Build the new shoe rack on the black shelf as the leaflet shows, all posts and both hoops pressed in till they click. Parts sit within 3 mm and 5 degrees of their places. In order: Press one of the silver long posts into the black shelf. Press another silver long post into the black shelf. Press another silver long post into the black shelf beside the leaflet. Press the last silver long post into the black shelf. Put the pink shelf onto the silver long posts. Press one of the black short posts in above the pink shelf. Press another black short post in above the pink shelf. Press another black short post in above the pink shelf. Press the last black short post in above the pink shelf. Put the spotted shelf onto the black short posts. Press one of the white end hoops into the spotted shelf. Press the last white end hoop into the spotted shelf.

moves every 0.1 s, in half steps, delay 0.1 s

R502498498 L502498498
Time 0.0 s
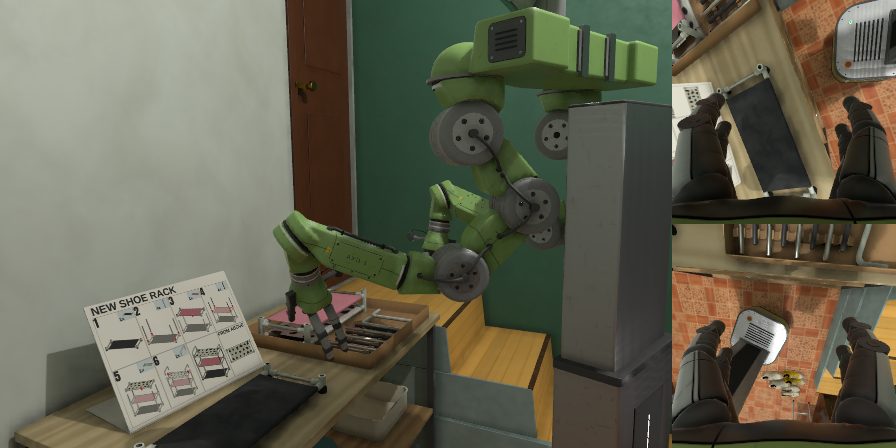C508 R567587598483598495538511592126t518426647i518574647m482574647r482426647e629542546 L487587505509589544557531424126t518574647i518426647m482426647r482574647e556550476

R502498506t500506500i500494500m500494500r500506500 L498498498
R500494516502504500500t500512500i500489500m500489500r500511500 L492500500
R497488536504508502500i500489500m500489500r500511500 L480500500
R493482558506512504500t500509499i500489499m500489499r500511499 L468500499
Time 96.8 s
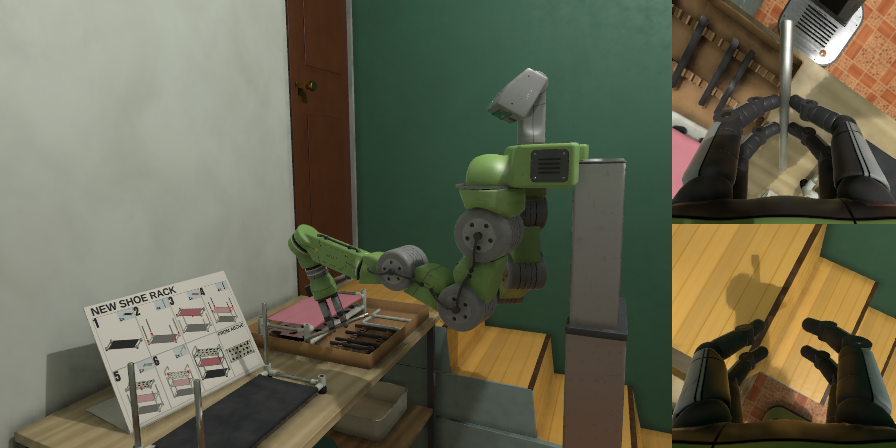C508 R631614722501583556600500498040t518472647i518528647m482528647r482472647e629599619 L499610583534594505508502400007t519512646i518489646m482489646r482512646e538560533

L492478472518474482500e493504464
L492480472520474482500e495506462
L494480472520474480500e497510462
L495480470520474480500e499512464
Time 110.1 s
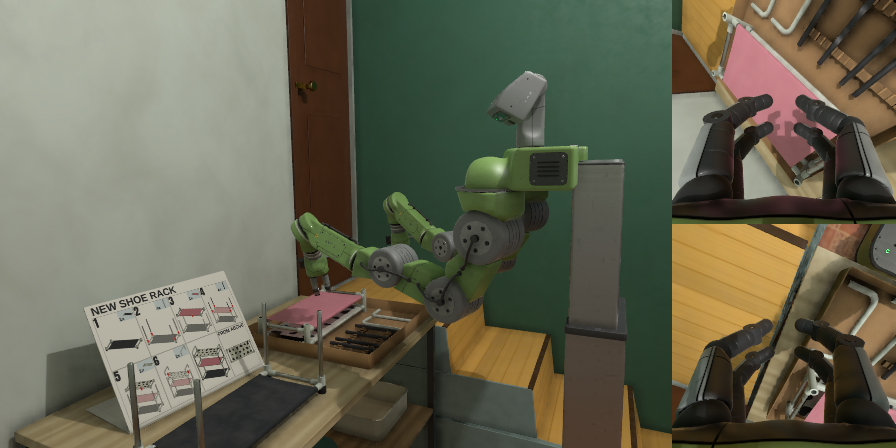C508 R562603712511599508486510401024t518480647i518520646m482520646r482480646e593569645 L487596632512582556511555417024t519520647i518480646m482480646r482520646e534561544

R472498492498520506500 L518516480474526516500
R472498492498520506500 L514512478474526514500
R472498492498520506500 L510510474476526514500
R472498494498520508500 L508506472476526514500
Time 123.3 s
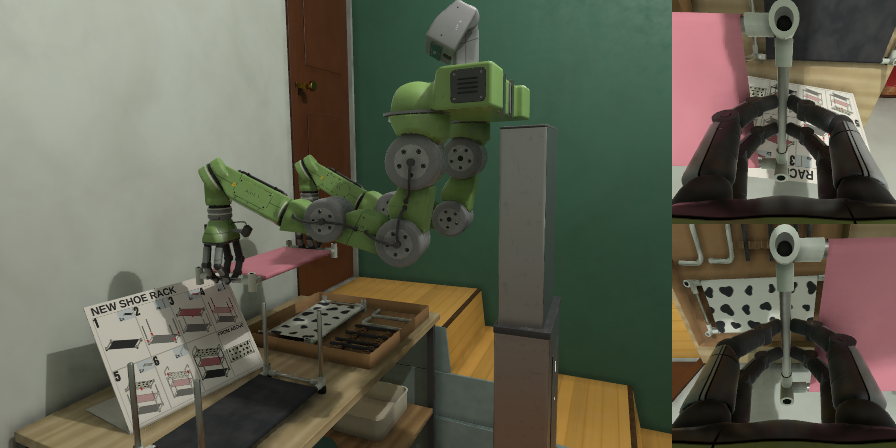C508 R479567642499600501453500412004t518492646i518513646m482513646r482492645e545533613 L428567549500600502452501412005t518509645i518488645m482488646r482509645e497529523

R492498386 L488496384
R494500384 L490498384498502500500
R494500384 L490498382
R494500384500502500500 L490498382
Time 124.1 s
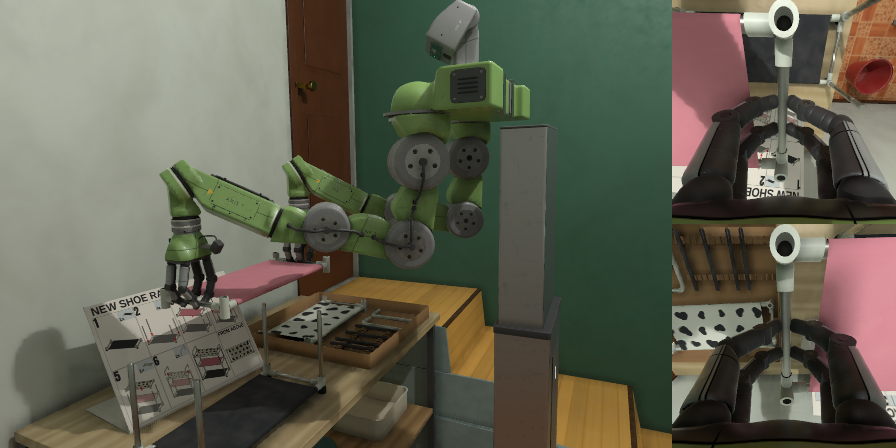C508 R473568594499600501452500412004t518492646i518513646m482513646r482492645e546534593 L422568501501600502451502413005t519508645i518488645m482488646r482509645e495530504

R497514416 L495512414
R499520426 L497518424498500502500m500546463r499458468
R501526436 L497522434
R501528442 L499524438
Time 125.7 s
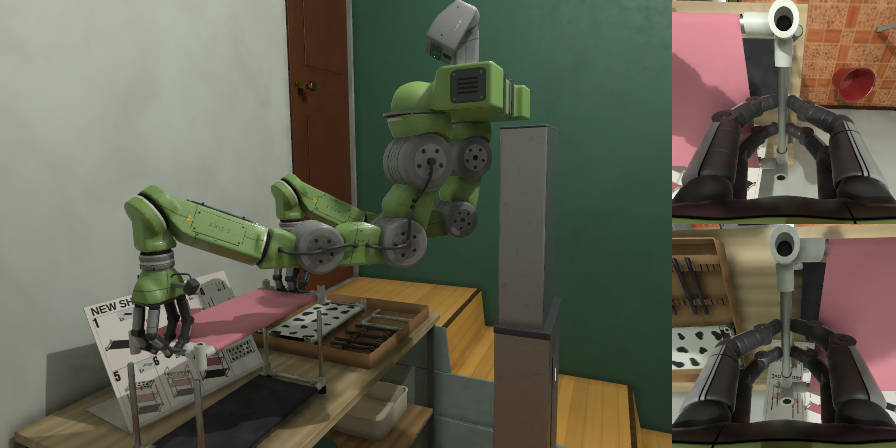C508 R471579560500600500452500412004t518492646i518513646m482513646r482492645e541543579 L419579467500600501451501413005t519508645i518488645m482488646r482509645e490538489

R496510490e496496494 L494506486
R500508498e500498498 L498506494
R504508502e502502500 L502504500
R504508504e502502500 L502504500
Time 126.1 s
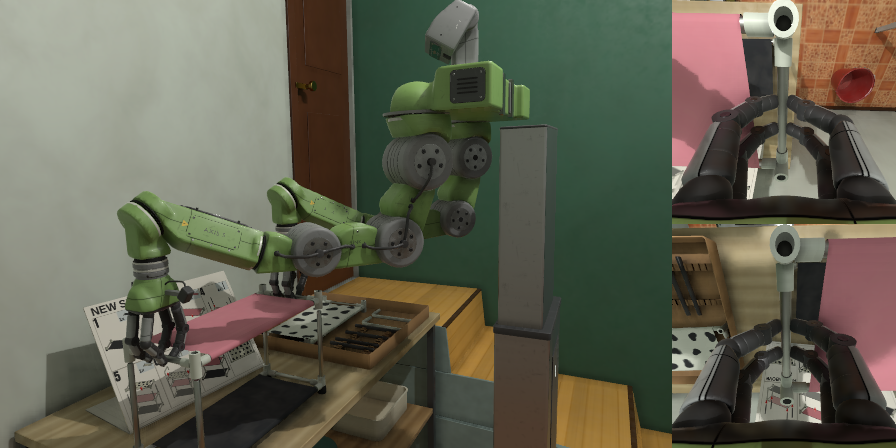C508 R469581557500600500452500412004t518492645i518513646m482513646r482492645e540543578 L417582464501600501451501413005t519508645i518488645m482488646r482509645e488539488

R504510504e502502500 L502508502498500502500
R504512504i500452461r500540472e502502500 L502510500
R504512504e504502500 L502508500
R504510504 L500506500
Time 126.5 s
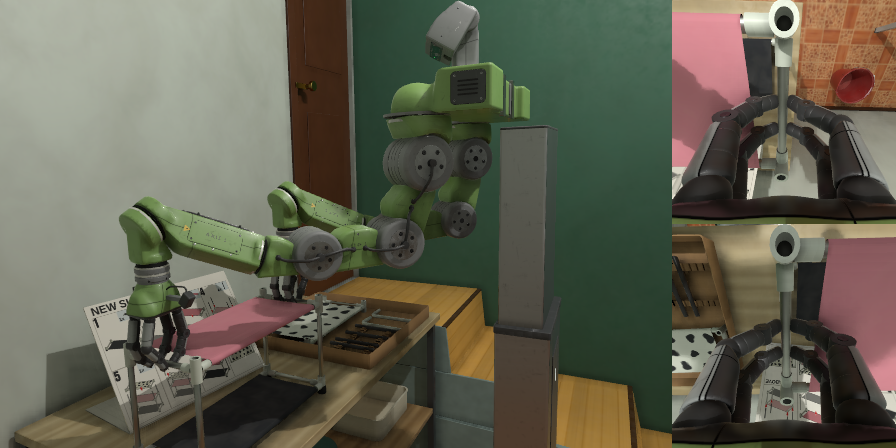C508 R469584557500600500452500412004t518492646i518513646m482513646r482492645e540544578 L418584464500600500451501413005t519509645i518488645m482488646r482509645e489541488

R504504504
hold
hold
R504502504 L502498500
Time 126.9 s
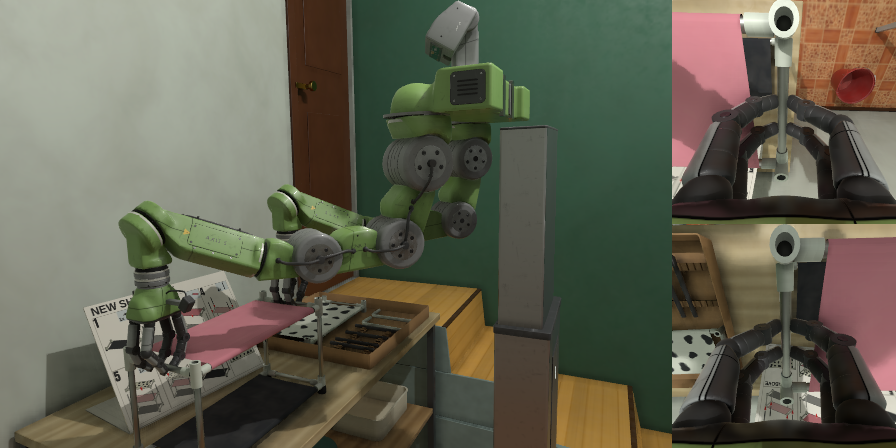C508 R469585557500600500452500412004t518492646i518513646m482513646r482492645e541545578 L417585464500600500451501413005t519509645i518488645m482488646r482509645e489542488

R504506504 L502504500
R504512504 L502510500
R504514504 L502510502
R504510504 L502508502
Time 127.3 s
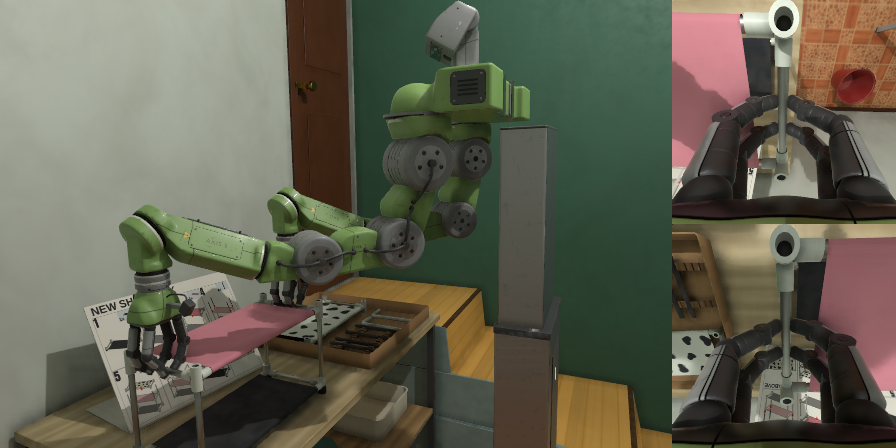C508 R469587557500600500452500412004t518492646i518513646m482512646r482492645e541546578 L418588464500600500451501413005t519509645i518488645m482488646r482509645e489543488

R506508504 L502506502
R504510504
hold
hold
R504508504t500527483i500461473m500462475r500531481 Lt500477487i499538474m499538474r499466478
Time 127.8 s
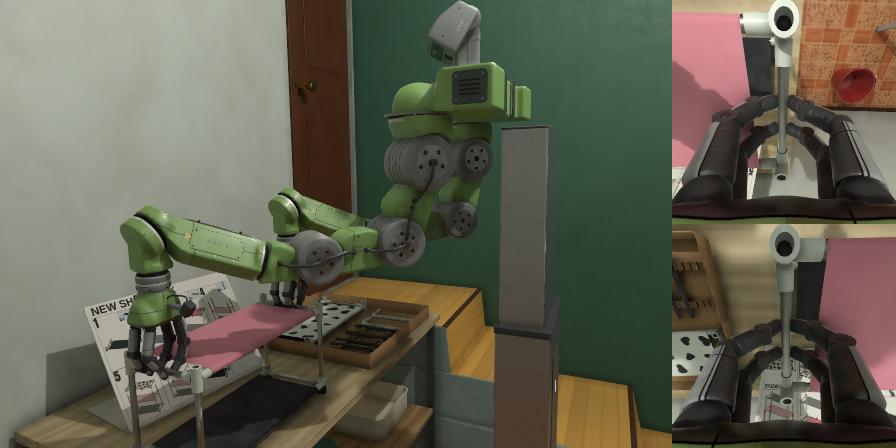C508 R469588557499600499452499412004t518492646i518513646m482513646r482492645e541546578 L418588464500600501451501413005t519509645i518488645m482488646r482509645e489543488

R504506504t500510495i500484493m500485494r500512495 Lt500492497i500515494m500515494r500487495
R502504502t500499500i500500501m500500501r500500501 L500504500t500501500i500500501m500500501r500500501
R502502500t500498500i500501500m500501500r500499500 L500502500t500501500i500499500m500499500r500501500
R502500500t500498500i500501500r500498500 L502500502t500502499i500499499m500499499r500502499
R502498498t500498499i500501499m500501499r500498499 L502500502t500502500i500499499m500499499r500502499
R502496498t500494500i500505500m500505500r500493500 L502498502t500507500i500496500m500496500r500507500
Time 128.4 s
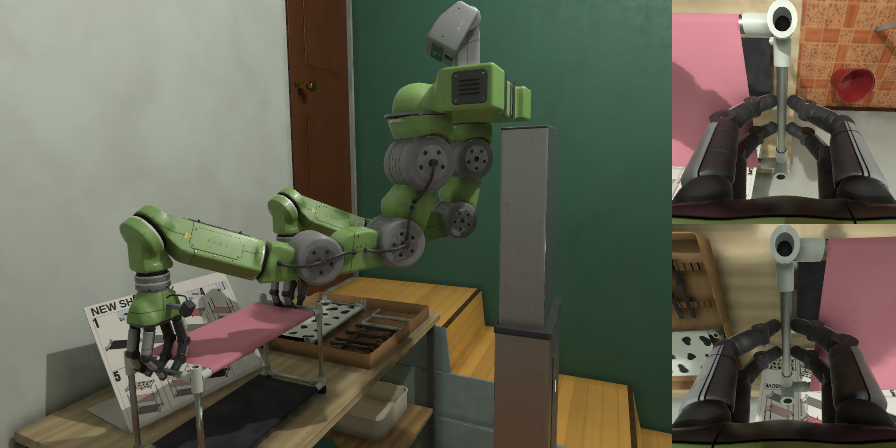C508 R469587557500600500452500412010t518489646i518515646m482515647r482490646e540546578 L418587464500600500451500413010t519511646i518485646m482485647r482511646e489543488

R502492498t500491500i500508500m500508500r500490500 L502492502t500508501i500493500m500493500r500508501
R502486498t500493501i500509500m500509500 L502486504i500493500m500493500r500507501
R502478500i500509501m500508500r500495501 L502478504i500496500m500495500
R504468500i500505500m500506500 L504468504t500502500i500500501m500500501r500502500
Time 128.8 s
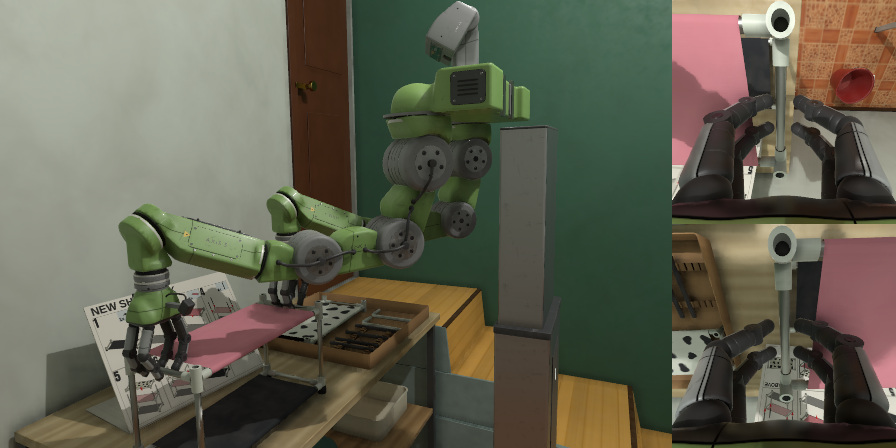C508 R468586556500600500452500412023t518481646i518520646m482520646r482481646e540545578 L417586463500600500451500413023t519518646i518479646m482479646r482518646e489542488

R504460502i500499500m500499500e496468498 L504460502i500502500m500502500e494486500
R504462500i500495500m500496500e496480500 L504462502r500501500e494476498
R504470500m500495500 L502468502
R504484500 L502482502i500501500
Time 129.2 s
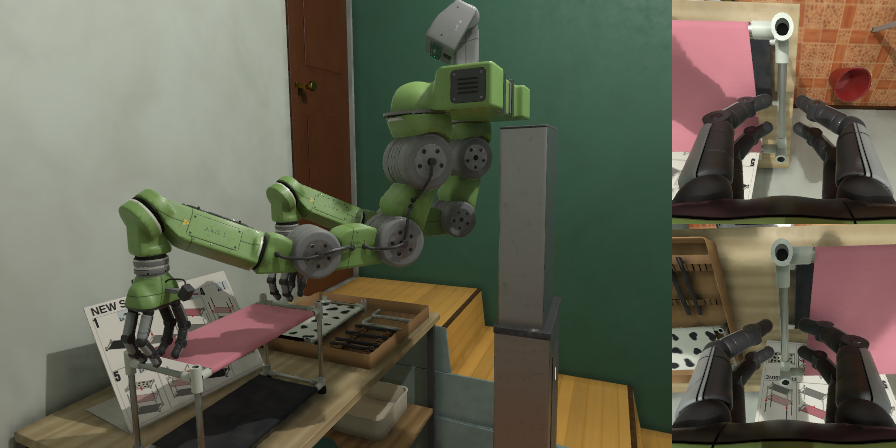C508 R469579556500600500452500412027t518480646i518523646m482523646r482479647e539540577 L417579464500600500451500413025t519520646i518479646m482479647r482519646e488538487

R502494502
Re504482502
hold
Re504488502
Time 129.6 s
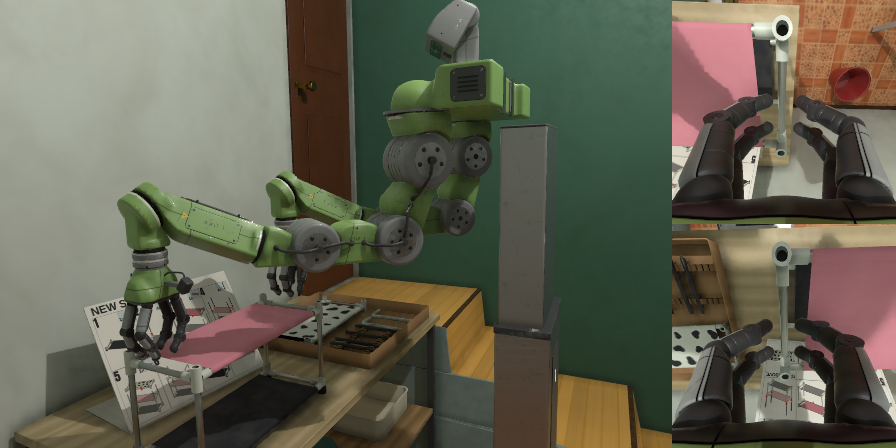C508 R468577556500600500452500412024t518480646i518520646m482520646r482479647e539539577 L417577464500600500451500413024t519520646i518480646m482479646r482520646e488536487

hold
hold
hold
hold
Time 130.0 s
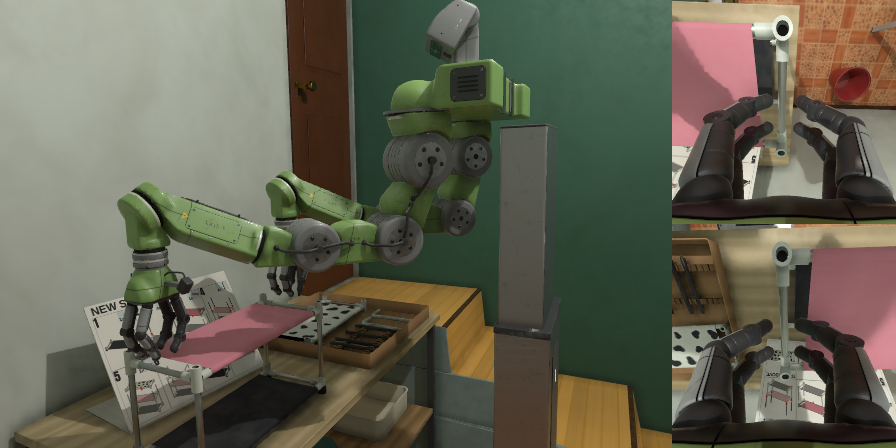C508 R468577556500600500452500412024t518480646i518520646m482520646r482479647e540538577 L417577464500600500451500413024t519520646i518480646m482479646r482520646e488536487

L504498502
R502500506 L506496504
hold
hold
hold
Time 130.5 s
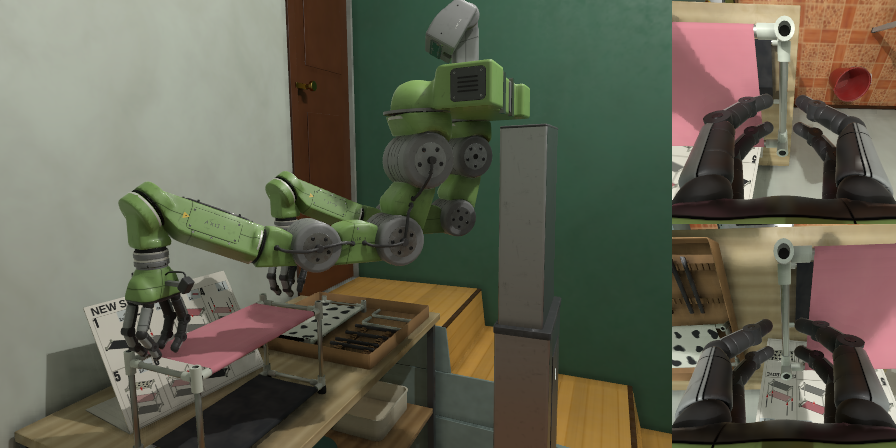C508 R468577557500600500452500412024t518480646i518520646m482520646r482479647e539538578 L418577464500600500451500413024t519520646i518480646m482480646r482520646e488536488

R504498500
R504496500
R504490500 L502490500
R502482504500500502500 L502482504
R500472512 L500472512
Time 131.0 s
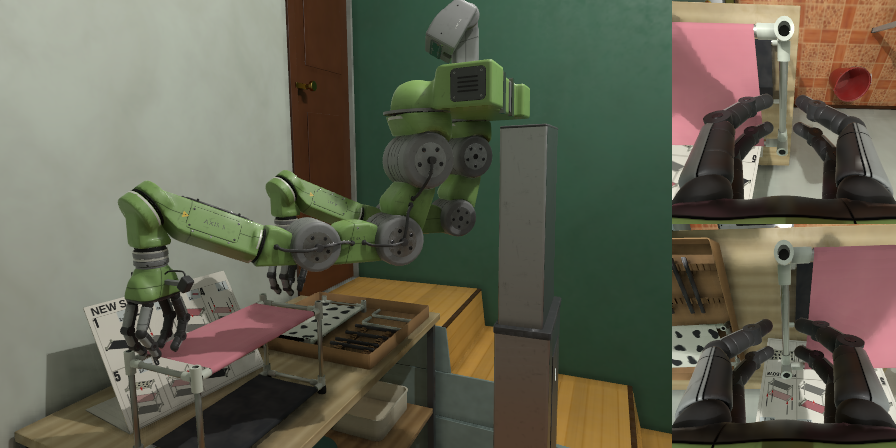C508 R468576557500600500452500412024t518480646i518520646m482520646r482479647e540537578 L417576464500600500451500413024t519520646i518480646m482480646r482520646e488536488

R498470528500500502500 L498468526500500502500
R493472554502500504500 L491472548502500504500t500493497i500511496m500512496r500488496
R489480578502502506500 L485482570504500504500t500498500i500502500m500502500r500498500
R482488596502502510500 L478494590504500504500t500491497i500513495m500513495r500487495
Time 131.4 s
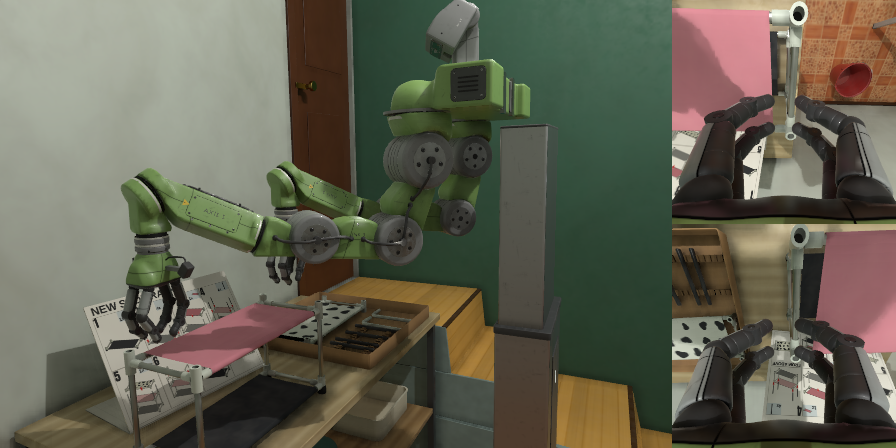C508 R467571565497600501452500413024t518480646i518520646m482520646r482479647e540534580 L415571471498600501451500413017t519517645i518484645m482484645r482515645e488533490

R482498608502502510500 L476502602504500504500t500504502i500496502m500496502r500504502
R488504614504502508500 L480508608504500504500t500502502
R494504614506502508500 L486510608506500504500t500504502
R500506612506502508500 L492512606506500502500r500504501
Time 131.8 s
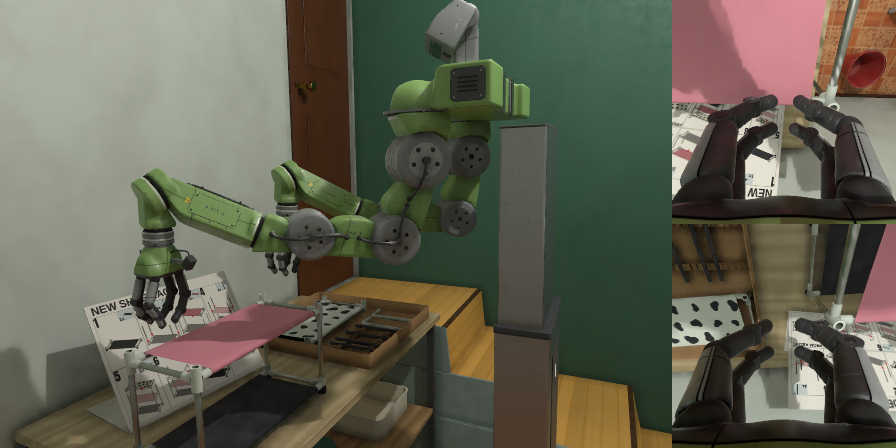C508 R463570587491600502450498413024t518480646i518520646m482520646r482479647e540536589 L410572493496600503451501413018t519518646i518484646m482484646r482516646e487533498

R506506612508502508500 L496514606506500502500
R512508610508502508500 L500514608506500502500
R516508612508502506500 L506514608506500502500
R522508612508504506500 L512516608506500502500
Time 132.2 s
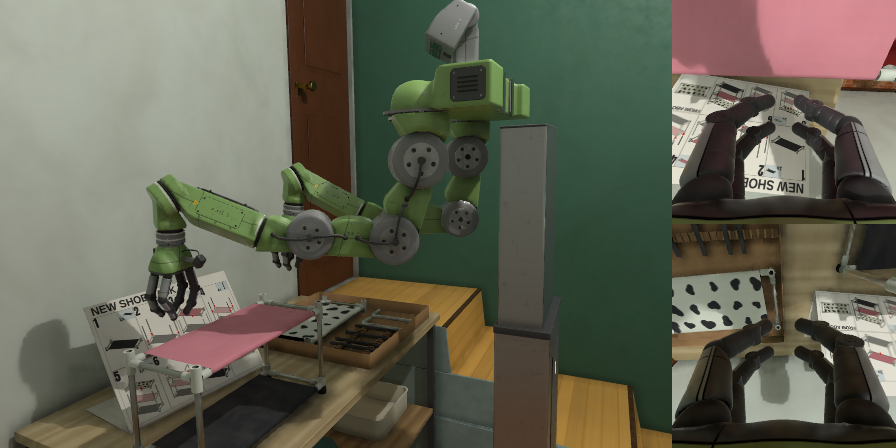C508 R464572611486599507449499414024t518480646i518520646m482520646r482479647e543540597 L409575515494600507451503413020t519518646i518482646m482482646r482518646e487534507

R526508610508504506500 L514518608506500502500
R532510609508504506500 L518516606506500500500
R536510607508504504500 L524516604506500500500
R542510607510504504500 L530518603506500500500
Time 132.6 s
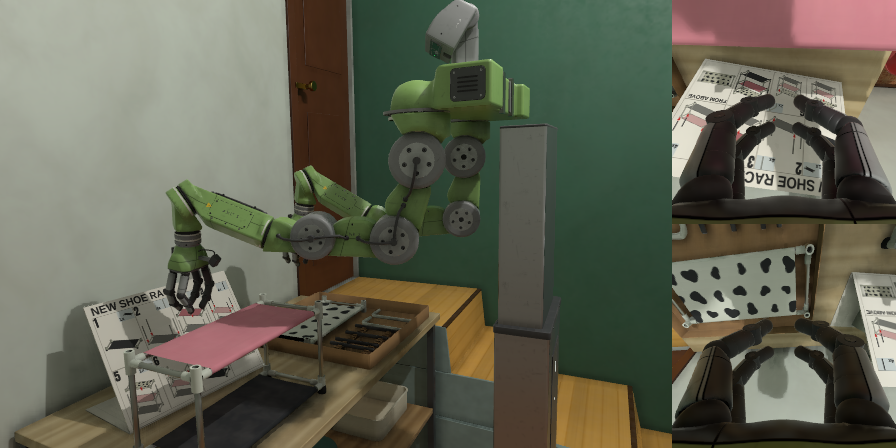C508 R469574634482598512447501415024t518480646i518520646m482520646r482479647e548544605 L412579538494599510452506413020t519518646i518482646m482482646r482518646e489536516

R548512605510504504500 L532520603506500500500
R552512601510504504500 L536518603506500498500
R556510597510504502500 L540520601506500498500
R560510593510504502500 L544522597506500498500
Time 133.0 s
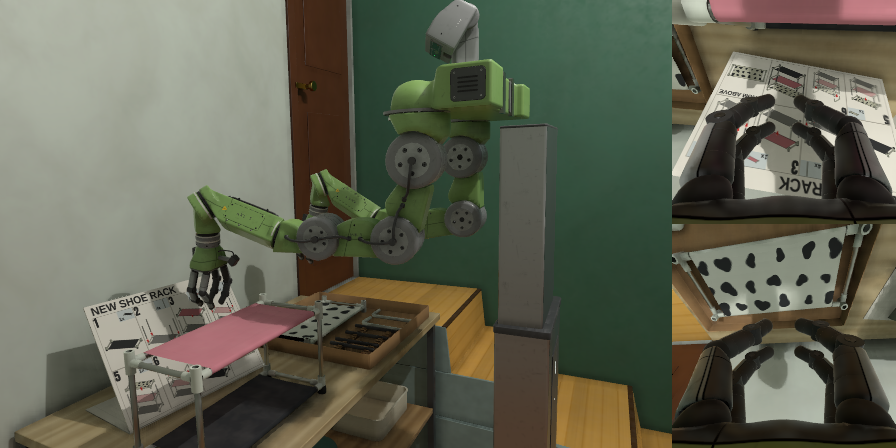C508 R479577656479596519445504417024t518480646i518520646m482520646r482479647e554548611 L419584560495599514452510413020t519518646i518482646m482482646r482518646e493538524

R566512591510504502500 L548522595506502498500
R570512589510504500500 L554520593506502498500
R575512585512506500500 L556522591
R577514579512506500500 L560524587504500498500
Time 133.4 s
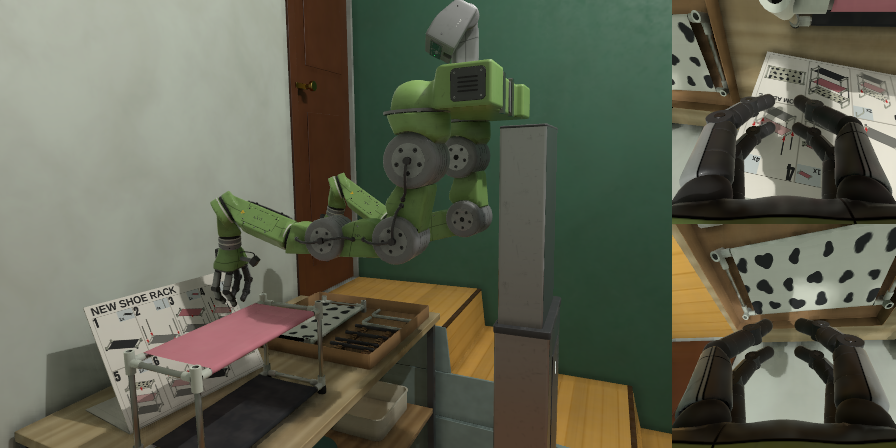C508 R493579676479594525443509419024t518480646i518520646m482520646r482479647e561551616 L429588580496598517451513414020t519518646i518482646m482482646r482518646e497541531

R581516575510506500500 L565524585504500496500
R585514571510506498500 L567522581504500496500
R589514568510506498500 L569524577504502496500
R591516564510506498500 L573526575504502496500
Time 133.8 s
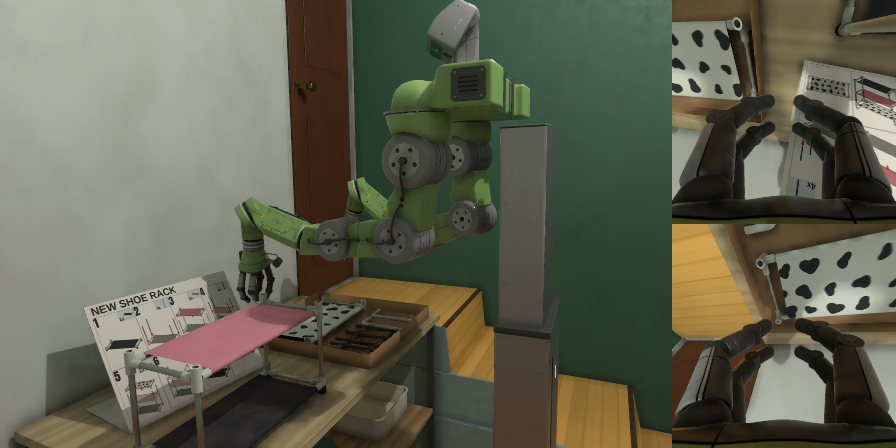C508 R510583692480592533439515422024t518480646i518520646m482520646r482479647e568555618 L443594598498598519452516414020t519518646i518482646m482482646r482518646e503543537

R595516558510506496500 L577528571504502496500
R597516554510506496500 L581528567504500496500
R599516548510508496500 L583526563504500496500
R603516542510508496500 L585526561502502496500
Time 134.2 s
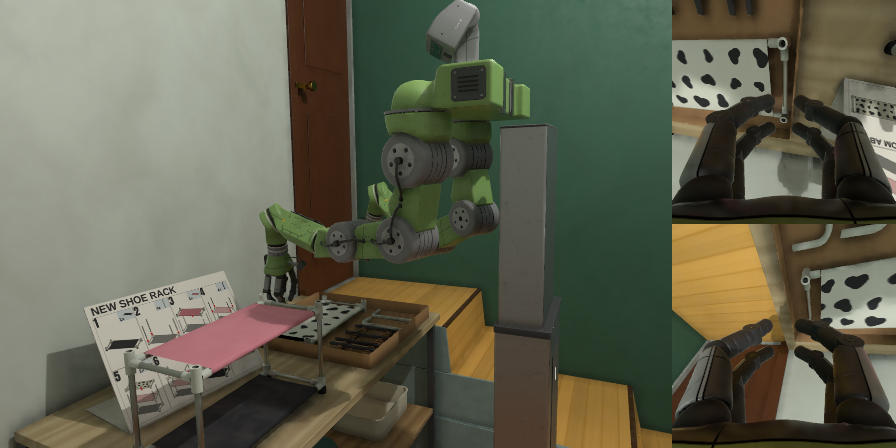C508 R530587705483590539437521425024t518480646i518520646m482520646r482479647e575558618 L459600614501598521452519415020t519518646i518482646m482482646r482518646e509545542

R605518536508508494500 L587528558502502494500
R605520532508508494500 L589530552
R606522526508508494500 L591530548502502496500
R608522520508508494500 L593532544500502494500
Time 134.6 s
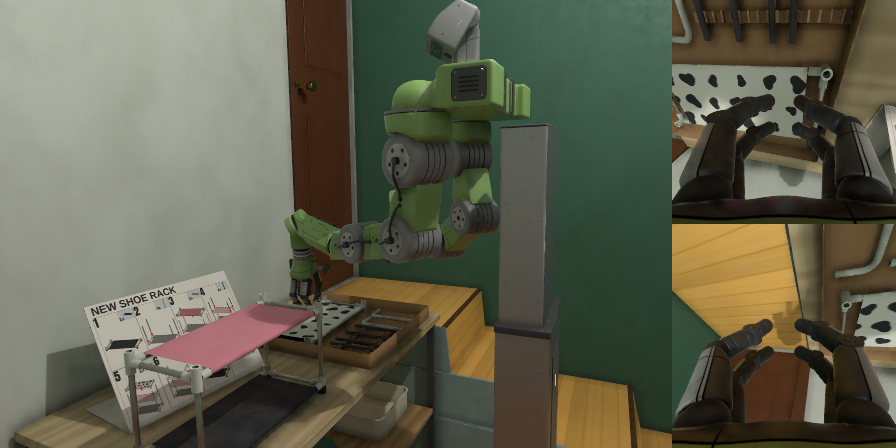C508 R552591713488589545433527430024t518480646i518520646m482520646r482479647e582562616 L478606626504598521451520415020t519518646i518482646m482482646r482518646e516547547

R610524514506508492500 L595534538
R610528508504510492500 L595536534498502494500
R604528502504510494500 L594536528
R594528498504508494500 L586534521498502496500
